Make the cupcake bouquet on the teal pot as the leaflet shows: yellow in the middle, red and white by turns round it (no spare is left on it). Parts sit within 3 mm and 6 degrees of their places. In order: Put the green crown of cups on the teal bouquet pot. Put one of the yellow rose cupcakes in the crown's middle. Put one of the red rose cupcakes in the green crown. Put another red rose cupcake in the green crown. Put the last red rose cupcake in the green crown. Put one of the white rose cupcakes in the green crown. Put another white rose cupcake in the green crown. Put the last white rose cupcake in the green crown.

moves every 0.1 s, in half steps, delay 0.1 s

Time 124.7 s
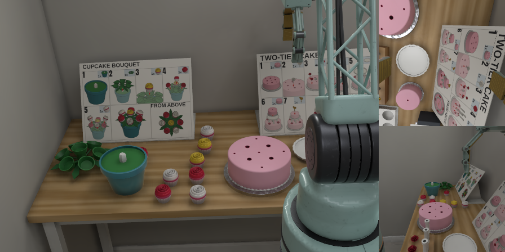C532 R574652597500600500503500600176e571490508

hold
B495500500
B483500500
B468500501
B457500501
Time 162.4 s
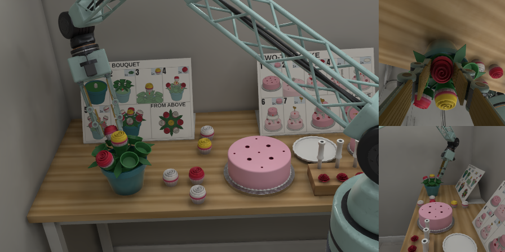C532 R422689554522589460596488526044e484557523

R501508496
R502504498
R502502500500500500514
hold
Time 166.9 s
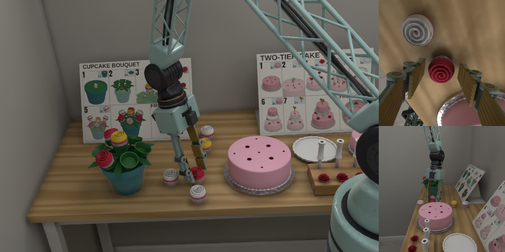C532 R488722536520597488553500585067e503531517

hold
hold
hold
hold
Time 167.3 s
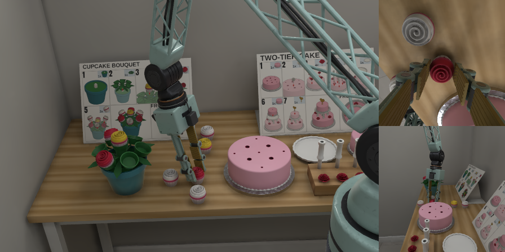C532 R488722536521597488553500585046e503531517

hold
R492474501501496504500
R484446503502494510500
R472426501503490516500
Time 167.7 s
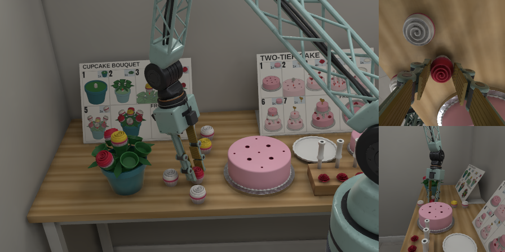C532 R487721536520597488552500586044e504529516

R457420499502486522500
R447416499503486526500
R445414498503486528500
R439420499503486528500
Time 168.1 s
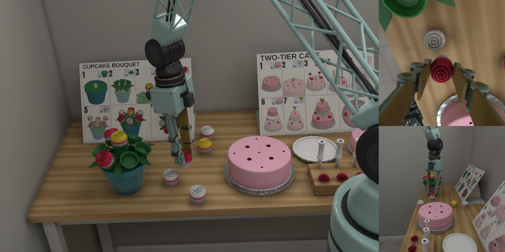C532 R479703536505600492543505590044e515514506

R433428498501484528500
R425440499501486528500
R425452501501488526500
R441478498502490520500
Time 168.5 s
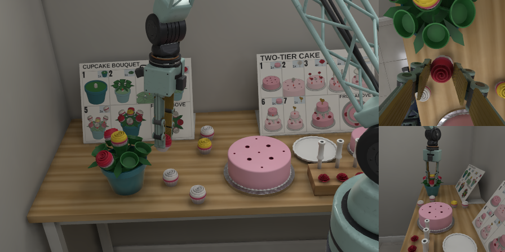C532 R464687536486599495531509595044e523504497

R460500501500494512500
R478508500
R492502499499500504500
hold
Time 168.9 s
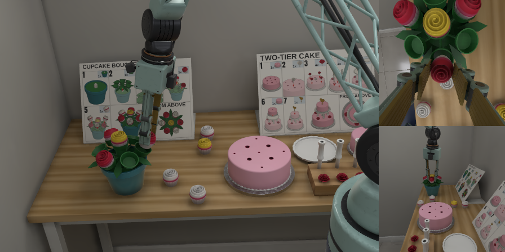C532 R455685536479598495525511596044e523504497

hold
R496510501498500502500
R490518500
R488522502
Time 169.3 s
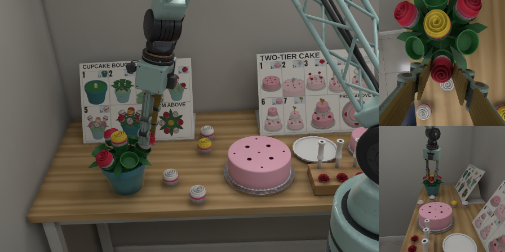C532 R454685535477597494525512596044e523504497

R490520500
R492514499
R494510501500500502500
hold
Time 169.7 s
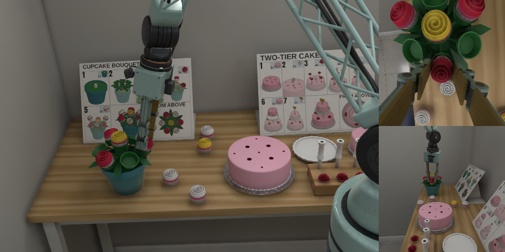C532 R452690535477597494525512596044e519508499

R500502500500500500515
hold
hold
hold
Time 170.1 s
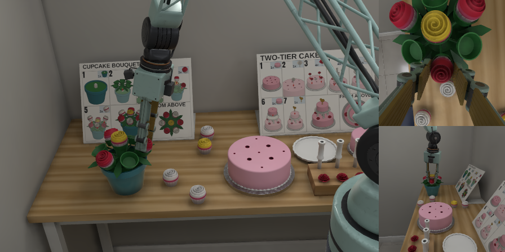C532 R452690535476597494525512596046e519508500

hold
hold
hold
hold
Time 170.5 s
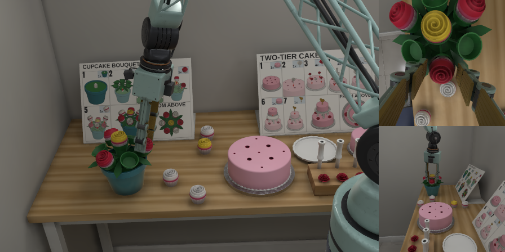C532 R452690535476597494525512596059e519508500

R514472500
R528448499500498500500
R538446499502494498500
R538472499503488493507
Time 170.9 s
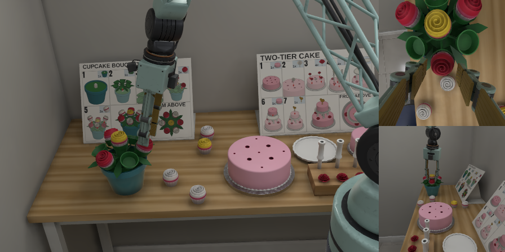C532 R456683535476597494524512596059e523504497

R542510499504480489500
R546542498506472487500
R535568500507468484500
R524578498509466482500
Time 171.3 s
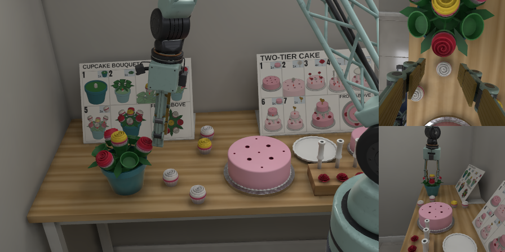C532 R465687535484599494507507599066e526502497

R512580498509466482500
R506578501509468484500
R504568499508474486500
R502552498506482491500
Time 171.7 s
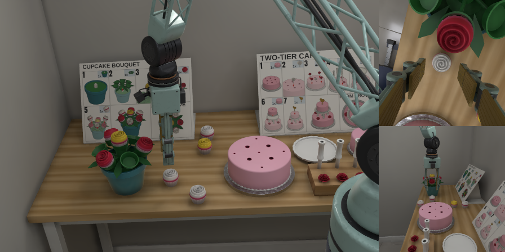C532 R468704535496600497483502598066e514513502

R500528500505490495500
hold
hold
hold
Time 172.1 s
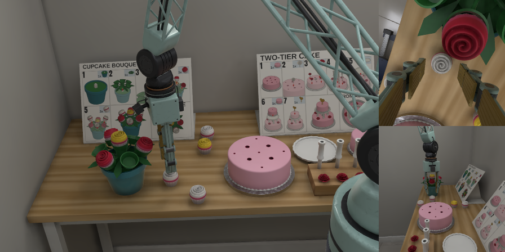C532 R468709535500600500476500597066e508518504

R500520500
R502540500
R500550500
R500546500
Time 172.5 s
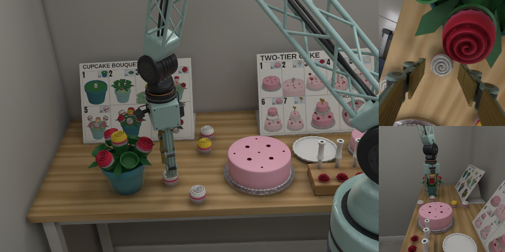C532 R468715535500600500476500597066e505521505

R500538500
R500530500
R502516498
hold
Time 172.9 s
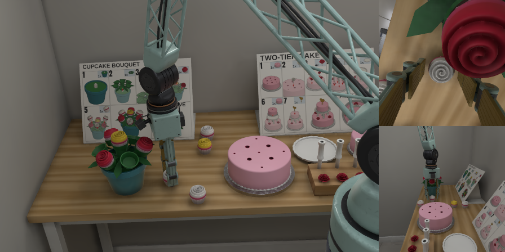C532 R468723535500600499477500597066e501527509

R500500502502500500500
R500500500502500500477
hold
R500500500
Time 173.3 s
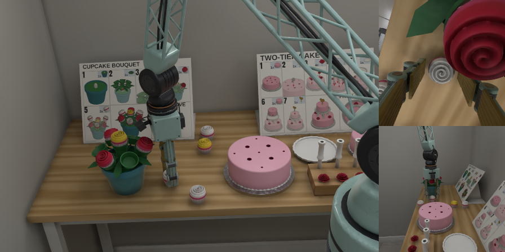C532 R468723535500600501477499597060e500528509

hold
hold
hold
hold
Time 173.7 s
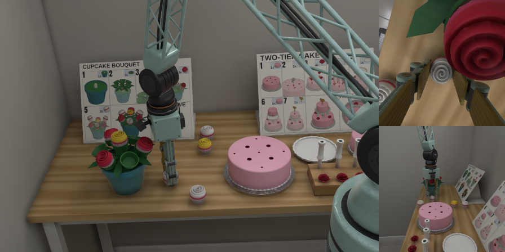C532 R468723535500600501476499597045e500528509

hold
R504472499496496503500
R510444500495492505500
R517430505492488510500
R519432507488484512500
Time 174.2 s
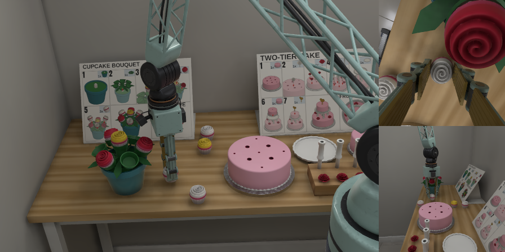C532 R469717535498600499474500596044e505523508

R518432521486482513500
R504426544484478513500
R483428564482476515500
R463432567480476516500
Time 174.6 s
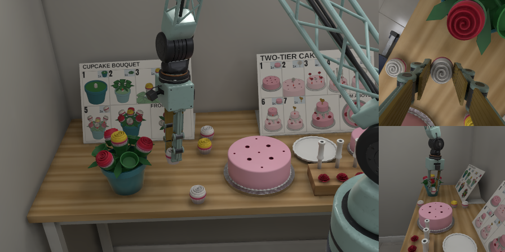C532 R472701540489599490460505591044e520513509

R446438560481476518500
R428446551483476517500
R418454541485476517500
R413468528485478517500
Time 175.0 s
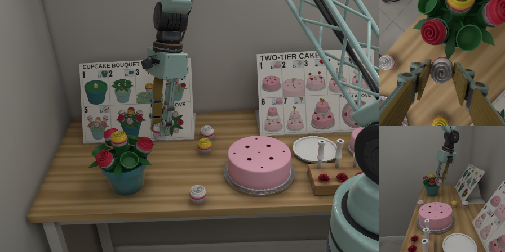C532 R461687553482595474443511581044e524515517

R424488516487482517500
R449514501490488514500
R472524491494494511500
R489516494
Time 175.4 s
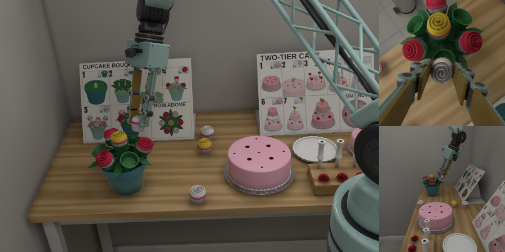C532 R446684556479590463430513571044e518524524

R498504498
hold
hold
hold
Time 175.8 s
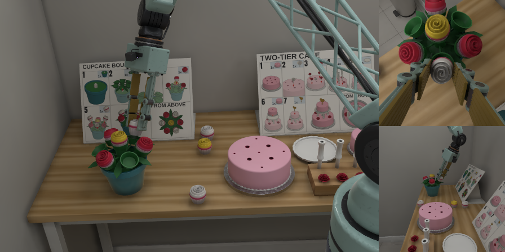C532 R444686555477589461429512570044e518526525

R497510496
R494518491
R492522489
R494518491
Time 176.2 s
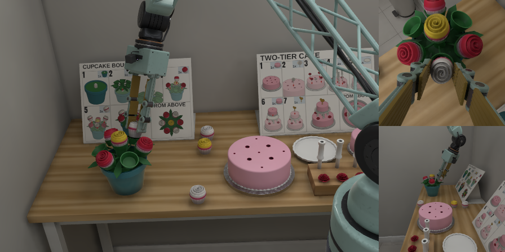C532 R444688555476589461430512570044e517527525

R497514494
R497508496
R498504498
R500502498500500500515
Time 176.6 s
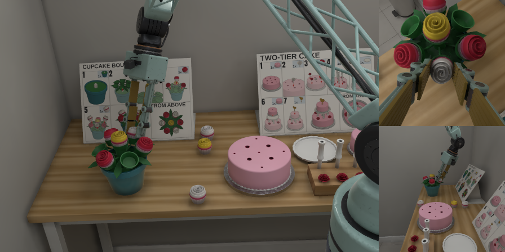C532 R443691553476589461430512570044e515528526

hold
R500500500
hold
hold
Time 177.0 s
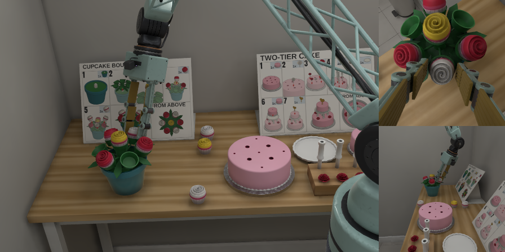C532 R443691553476589461430512570059e515528526

hold
R506474511
R514450524
R525448528500502500500
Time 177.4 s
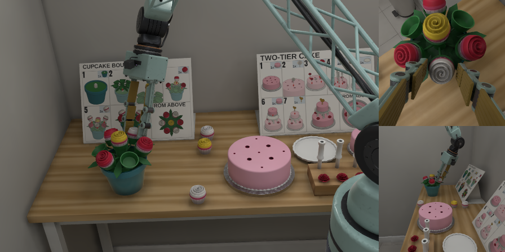C532 R443689554476589461430512570059e516527525

R530470529502506498507
R547496538504512497500
R570516549505516495500
R583530556507520495500
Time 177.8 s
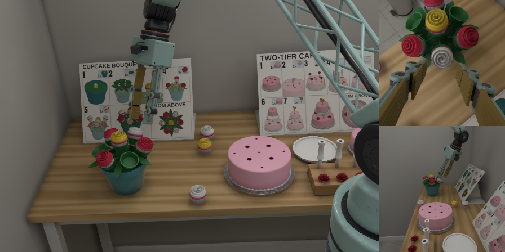C532 R450682561475590464433511574062e523522525

R585534558509522494500
R587534558509522492500
R585536558511520492500
R583538556511520492500
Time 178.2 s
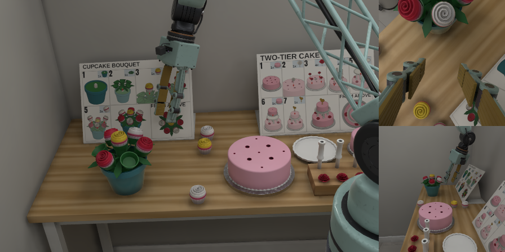C532 R469689574473592473447509584066e533522532

R585538556511522492500
R585540558510522490500
R585542556510522490500
R582542552510522490500
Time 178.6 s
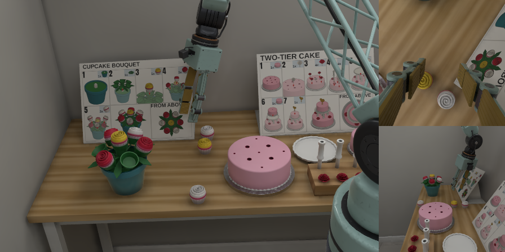C532 R488697587473595483461505592066e543523538

R576544550511520492500
R553540537509514492500
R530534521507508493500
R512520508505504495500
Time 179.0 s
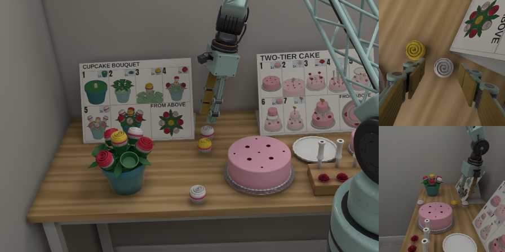C532 R503707597474596492475502597066e550526545

hold
hold
hold
R494520499
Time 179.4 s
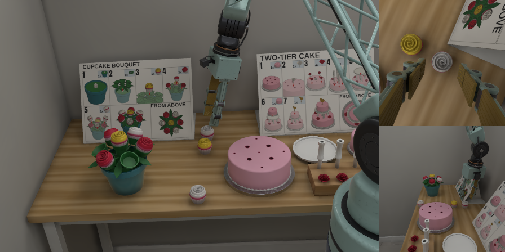C532 R505709598476597494477500597066e549527545

R489538498
R486546499
R487544496502502498500
R491538497
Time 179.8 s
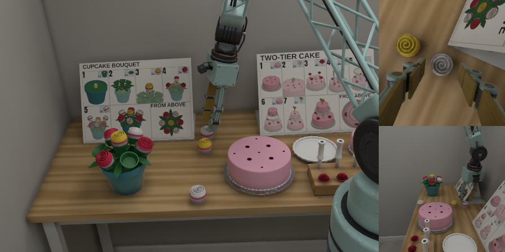C532 R503716598476597494477501597066e546532548

R494530499
R498516498
hold
hold
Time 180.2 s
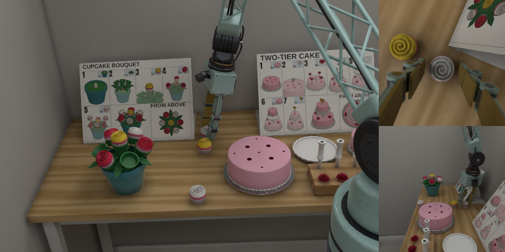C532 R501723597477597494477500597066e543536551

R500498500500500502478
R498500500
hold
R500502500
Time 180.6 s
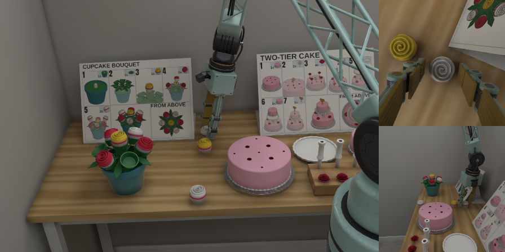C532 R501722597477597495477500597063e543536551

hold
hold
hold
hold
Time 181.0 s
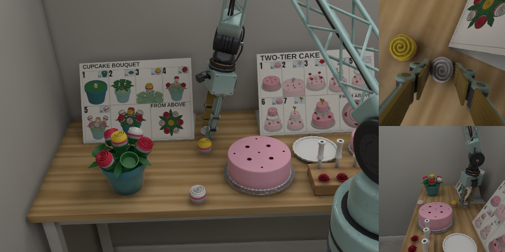C532 R501722597476597495477500597046e544536551

R502470500500500498500
R502436500501502494500
R492410491501504492500
R474404482500504490497
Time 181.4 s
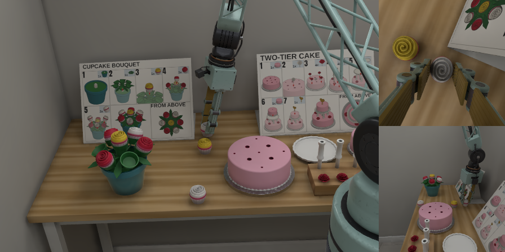C532 R502716597478597495478500598045e545531547

R459406473500504488496
R445412463500506488509
R431426457500506488500
R425434452498504488500
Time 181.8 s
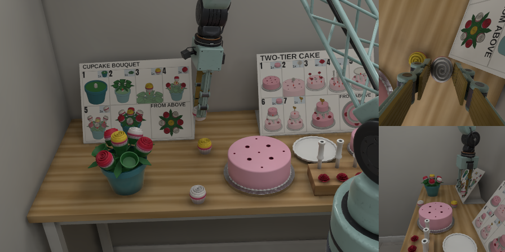C532 R493695592485599498482500598044e541517531

R420442451498504488500
R416448452500504490500
R414452448500506490500
R411456447498506490500
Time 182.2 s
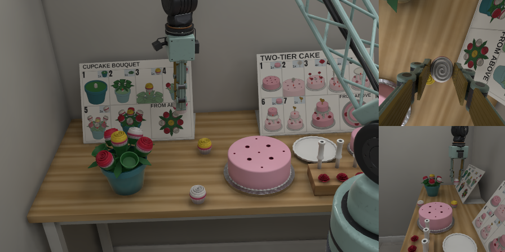C532 R476682581493600499486500599045e531512517

R409466447498504490500
R409470445498504490500
R409476443500506490500
R409482443501506492500
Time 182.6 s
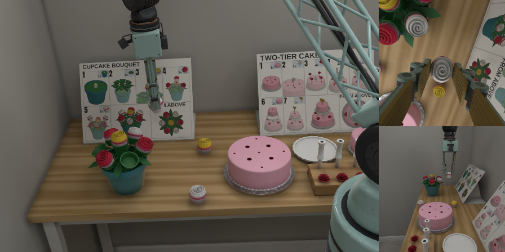C532 R456673569502600499491501600045e519512507

R407488443499504492500
R405492444499504492500
R404502442501506492500
R406508441501506492500
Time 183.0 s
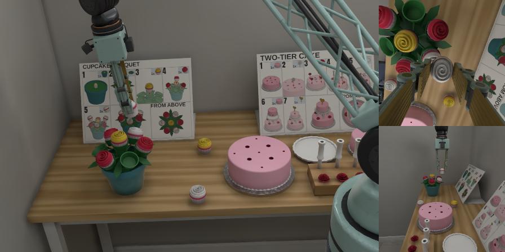C532 R436669556510600500495501600045e505517499

R409516443501504492500
R411526443499504492500
R423544443499506492500
R445558451501506492500
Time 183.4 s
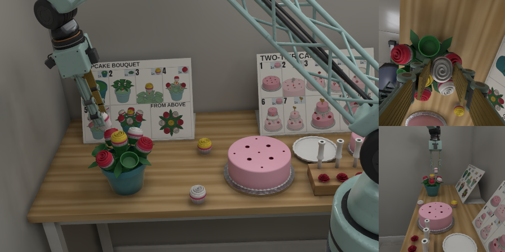C532 R416672543518598500499500600045e489528494

R476558468
R502548487500502500500
R510526498
R504510499498500502500
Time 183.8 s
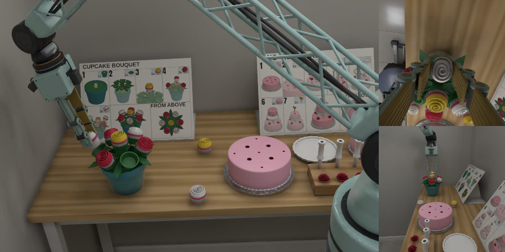C532 R409684536524597500502499600045e478538491

hold
hold
R504510501
R510516500
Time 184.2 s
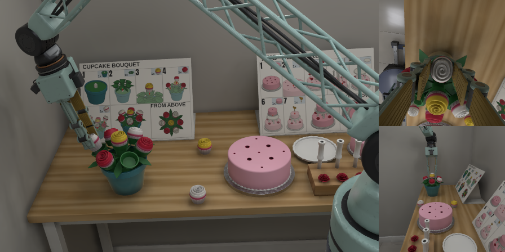C532 R410685536523597500502500600045e479538492

R512520500
R512518500
R506514501
R504508501
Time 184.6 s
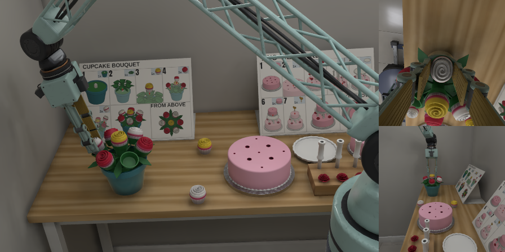C532 R412689536523597500502500600045e479539492

R502504500
R502502500500500500514
hold
hold
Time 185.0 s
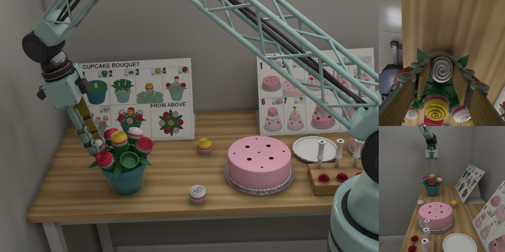C532 R412690536523597500502500600045e479539493

hold
hold
hold
hold
hold
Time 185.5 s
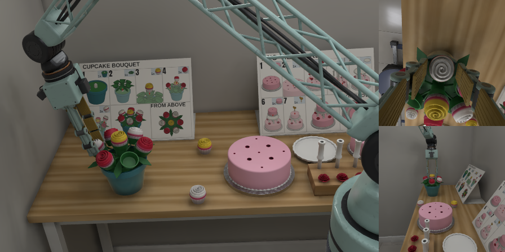C532 R412690536523597500502500600059e479539493

R486474500
R476448500500500500507
R477434498
R493438493500502500500
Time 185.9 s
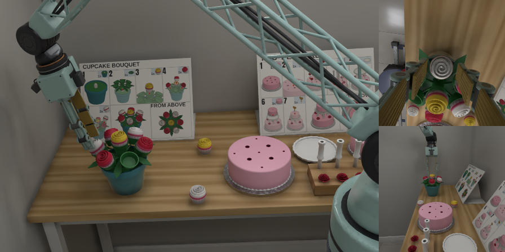C532 R409682536523597500502500600059e479538492

R530444485500506500500
R569454476500508498500
R591468474498508498500
R599480472498508498500
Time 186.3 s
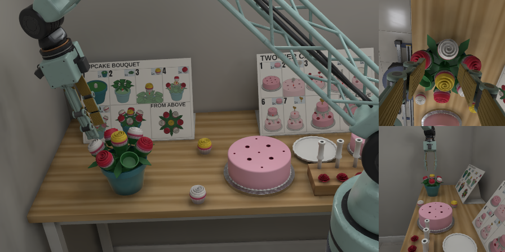C532 R418671532522597499507499600066e486528488

R603492472498508498500
R603502472497508496500
R599518472497508496500
R596530471497508496500
